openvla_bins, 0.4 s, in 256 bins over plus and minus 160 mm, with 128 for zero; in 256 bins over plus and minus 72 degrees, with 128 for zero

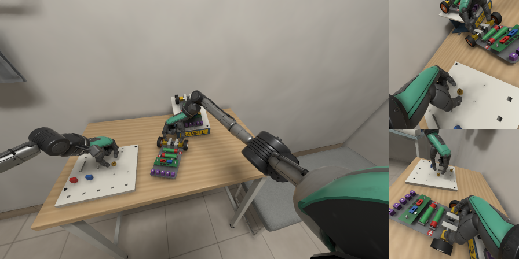R -100 46 643, -8 94 33, -99 -11 7, 37, tips 15 11 124, 15 82 126, 6 43 75, -10 40 66, -21 39 59. L -327 119 544, -3 77 63, -22 61 -76, 17, tips 15 -24 124, 15 -70 126, 6 -44 74, -10 -40 67, -21 -39 60. Base. Head -24 34. Camera 1345, 4 -78 -63

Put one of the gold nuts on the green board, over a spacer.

128 128 128 128 128 128 88 128 128 129 128 128 128 128 128 128 128 128 128 128 128 128 128 137 135 128 128 128 46 128 128 128 128 128 128 128 128 128 128 128 128 128 128 128 128 128 128 128 128
